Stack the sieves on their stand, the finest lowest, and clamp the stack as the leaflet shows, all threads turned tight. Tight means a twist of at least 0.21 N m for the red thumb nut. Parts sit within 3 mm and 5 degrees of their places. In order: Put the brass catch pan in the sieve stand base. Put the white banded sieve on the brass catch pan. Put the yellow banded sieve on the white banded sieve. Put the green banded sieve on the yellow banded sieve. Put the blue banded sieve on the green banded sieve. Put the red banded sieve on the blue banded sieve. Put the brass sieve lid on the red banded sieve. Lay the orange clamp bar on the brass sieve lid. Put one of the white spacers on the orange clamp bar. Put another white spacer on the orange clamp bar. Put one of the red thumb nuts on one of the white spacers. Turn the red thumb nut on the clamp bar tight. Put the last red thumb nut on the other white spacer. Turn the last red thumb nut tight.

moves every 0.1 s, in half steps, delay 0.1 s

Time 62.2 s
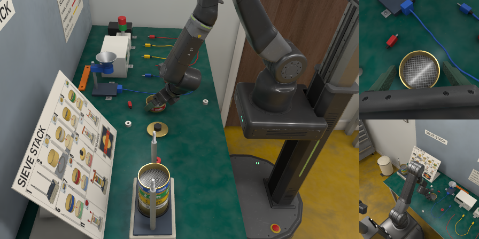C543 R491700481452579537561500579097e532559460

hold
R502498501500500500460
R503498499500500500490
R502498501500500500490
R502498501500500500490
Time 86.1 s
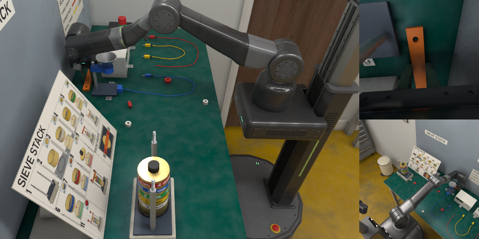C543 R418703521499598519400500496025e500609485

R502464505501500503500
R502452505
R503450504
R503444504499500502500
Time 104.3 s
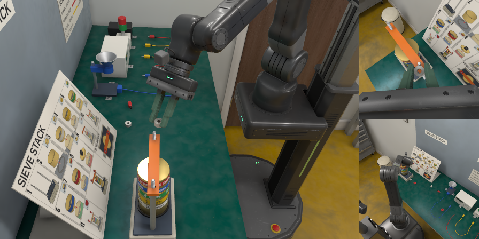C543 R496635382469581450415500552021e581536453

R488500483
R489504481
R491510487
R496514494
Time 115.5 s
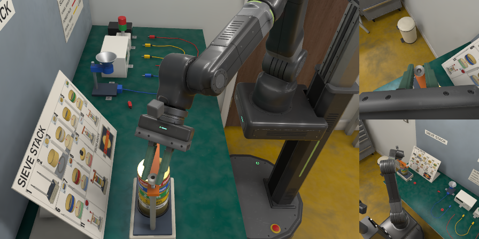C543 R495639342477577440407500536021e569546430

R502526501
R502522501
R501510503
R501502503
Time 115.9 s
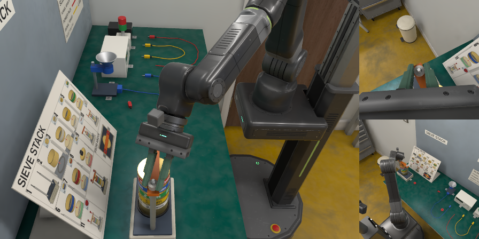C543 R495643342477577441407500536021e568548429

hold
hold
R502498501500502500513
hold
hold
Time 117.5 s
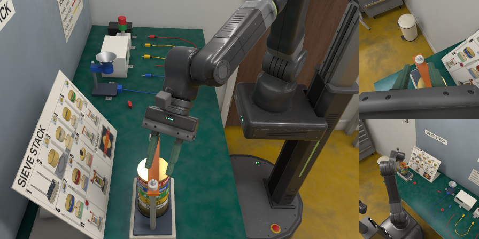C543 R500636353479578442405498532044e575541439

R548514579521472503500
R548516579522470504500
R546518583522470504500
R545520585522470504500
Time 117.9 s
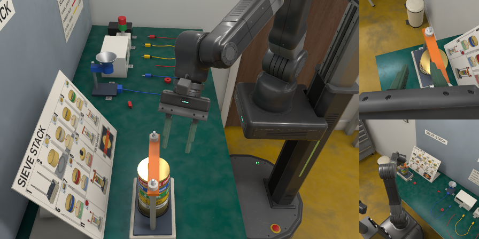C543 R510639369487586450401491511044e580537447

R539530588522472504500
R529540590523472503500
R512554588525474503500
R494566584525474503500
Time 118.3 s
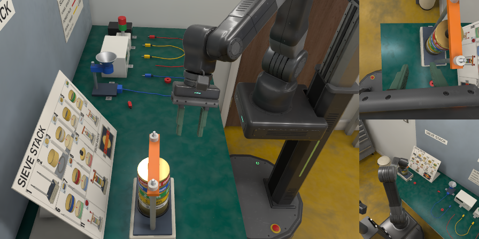C543 R518646388494593463401489488044e582536452

R475578570526476502500
R457584555526476502500
R446584538526476502500
R440582531526474502500
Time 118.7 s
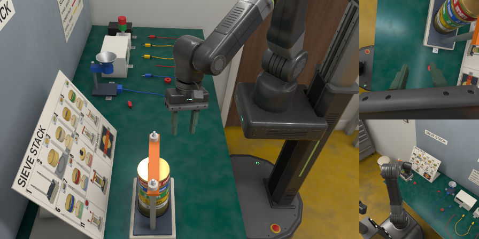C543 R513661400498598478405491471044e573540446

R442582527526474502500
R446580525524476501500
R457576519515484501500
R469570514508492502500
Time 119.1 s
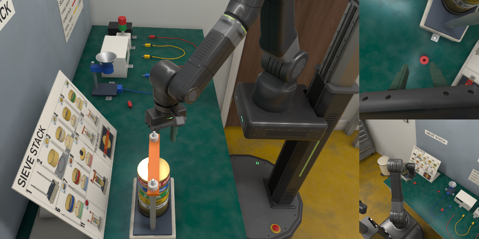C543 R499681407501600498413499451044e553553432

R482554509504496502500
R493536505
R500518504
hold
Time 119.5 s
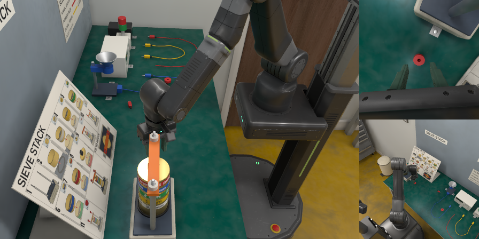C543 R495691408500600501414501448044e547558429

hold
hold
R502512501
R502526501
R502538501
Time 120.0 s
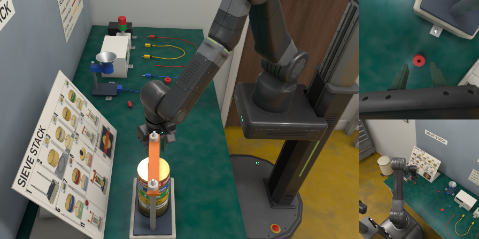C543 R495693408500600500414500448044e546560428

R502540501
R502534501
R502522501500500500460
R502510501500500500460
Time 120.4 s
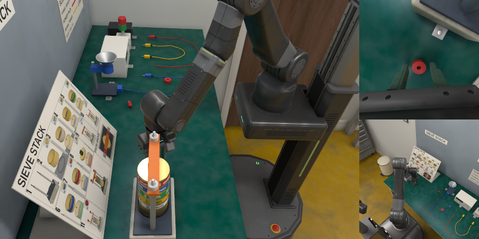C543 R495702408500600501414500448044e542565425

R502504501499500502460
hold
R503500504500500500464
hold
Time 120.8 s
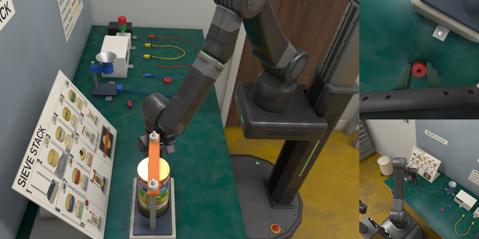C543 R496703408500600501414500448029e542566424

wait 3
R502498501
hold
hold
R501478503
R501454503
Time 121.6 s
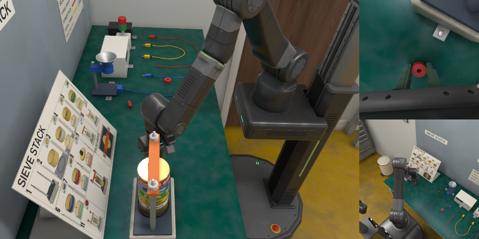C543 R496703408500600501414500448029e542566424

R502428501
R503412499500496500500
R502402496500482500500
R501400494500470500500
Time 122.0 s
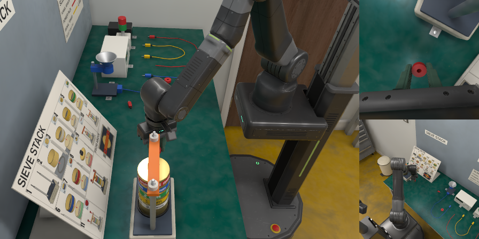C543 R495685407500600500417500444029e551555431

R502400492500464500500
R501400489500462500500
R502402487501462498500
R501404485501462498500
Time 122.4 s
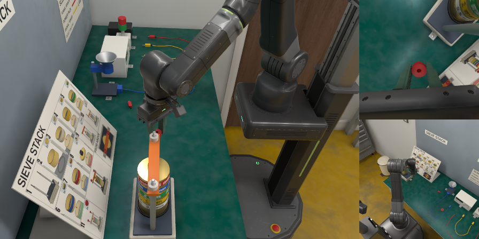C543 R495663405500600500436500423029e560547438

R501408480500462500500
R501412476500462500500
R502416470500462500500
R502422465500462500500
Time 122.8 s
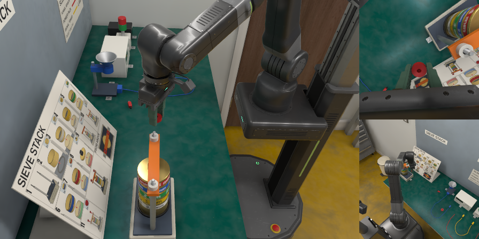C543 R495644399500600500461500408029e567543441

R501432456500462500500
R500440451500464500500
R499450444500468500500
R500460440498474499500
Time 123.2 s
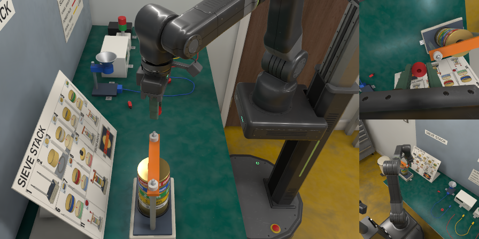C543 R495632390499600500484500401029e568543440

R501478447498486499500
R502492461
R501500480500500500500
hold
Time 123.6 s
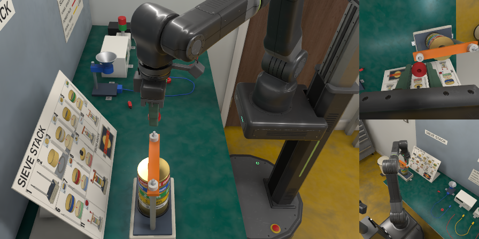C543 R495629380500600500493500400029e567546434

hold
hold
R501510503
R501522503
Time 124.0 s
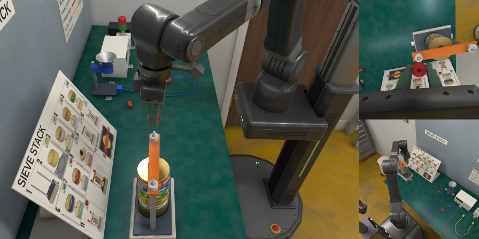C543 R495629379500600500493500400029e566546434

R503530504
R503530504
R504524502
R502518501
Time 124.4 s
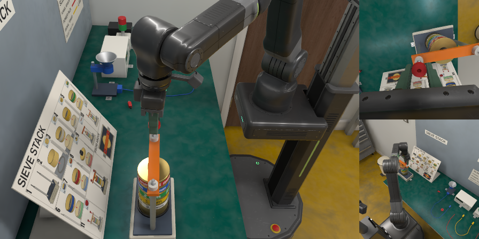C543 R495635380500600500493500400029e565547433

R501516503
R501514503
R501514503
R504512502
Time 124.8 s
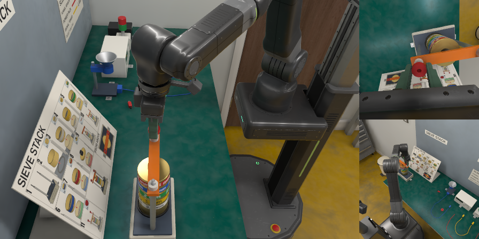C543 R495639380500600500493500400029e565548432

R504508502
R502502501
hold
hold
R502502501500544500500
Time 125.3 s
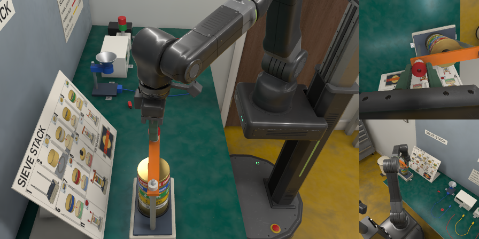C543 R495640380500600500492500400029e564548431

R502502501500590500500
R502502501500608500500
R502502501500608500500
R502502501498610499500
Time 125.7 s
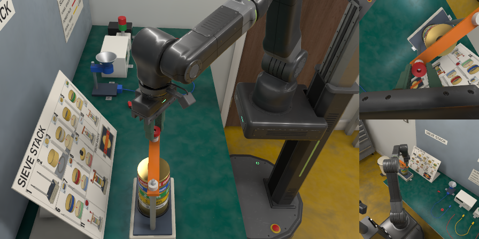C543 R495640380500600501429500430029e564548431

R502502501498610499500
R501502503500610500500
R501502503500610500500
R501502503500610500500
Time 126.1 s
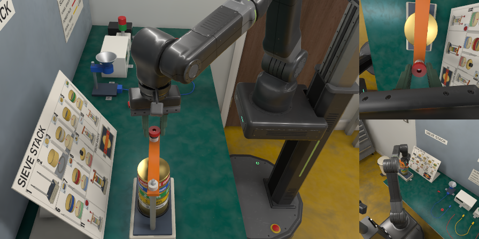C543 R495640380500600500400500493029e564548431

R501502503500602500510
R501502503500566500508
R501502503500526500500
hold
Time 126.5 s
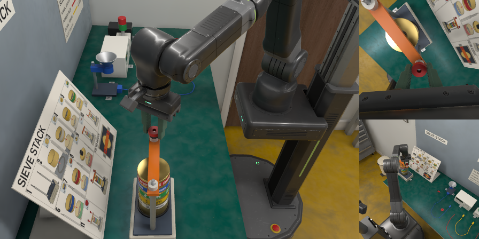C543 R494640380500600500413500549039e564548431

R501498503500492500500
R504498502500454500500
R504498502499412502500
R503498504499392502500
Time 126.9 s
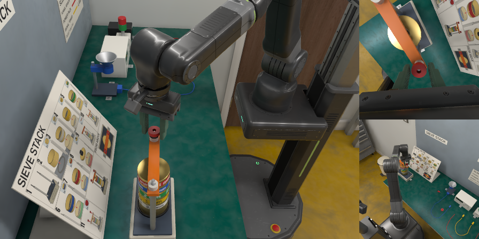C543 R494641380500600500404500529037e564548431

R501498503500388500500
R501498503500388500500
R502498501500388500500
R504498502500388500500
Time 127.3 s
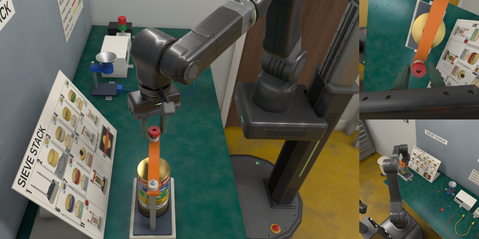C543 R494641380500600500420500440037e564548431

R502498501500388500500
R501498503500388500500
R501498503500388500500
R503498504500388500500
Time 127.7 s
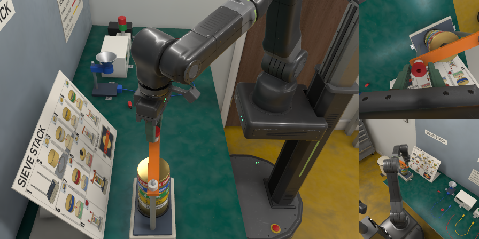C543 R494641380500600500480500402037e564548431

R501498503500388500500
R502498501500388500500
R502500501500388500500
R504500502500386500500
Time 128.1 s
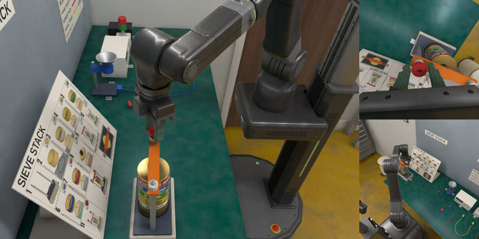C543 R494641380500600500559500419037e564548431

R503498504500386500500
R501498503499388502500
R501498503499388502500
R501498503500388500500
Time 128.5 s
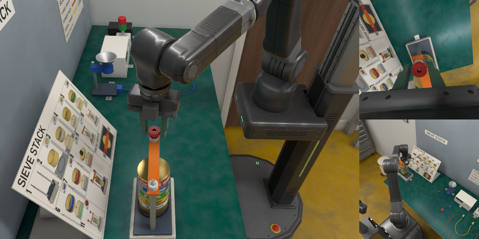C543 R494641380500600500600500490037e564548431

R502498501500388500500
R502498501500388500500
R504498502499388502500
R503498504499388502500
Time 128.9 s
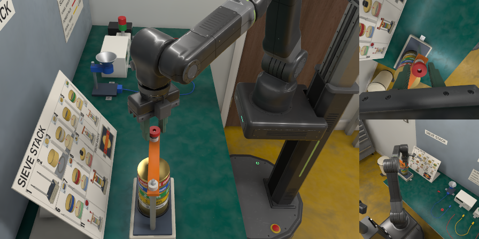C543 R494641380501600500574500567037e564548431

R503498504500388500500
R501498503500388500500
R502498501500388500500
R501498503499388502500
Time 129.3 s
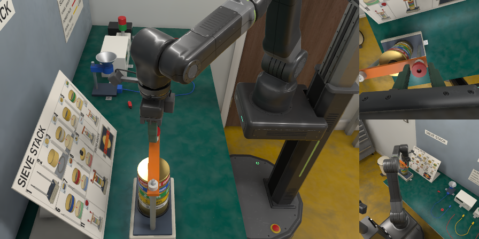C543 R495641380501600500489500599037e564548431

R501498503499396502463
R501498503500434500500
R502498501500474500500
hold
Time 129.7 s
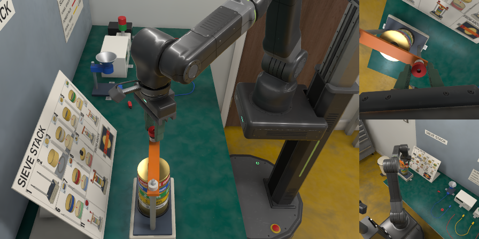C543 R494641380500600500443500582029e564548431

hold
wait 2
R501500503500544500500
R501500503500588500500
R502500501500604500500
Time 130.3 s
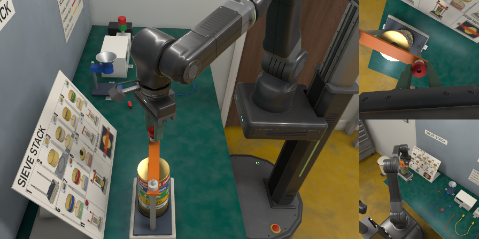C543 R494641380500600500461500592029e564548431

R502500501500604500500
R502500501500604500500
R502500501500606500500
R502500501500606500500
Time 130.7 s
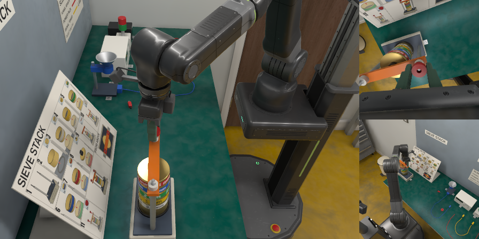C543 R494641380500600500537500593029e564548431

R502500501500604500500
R502500501500604500500
R502500501500606500500
R502500501500606500500
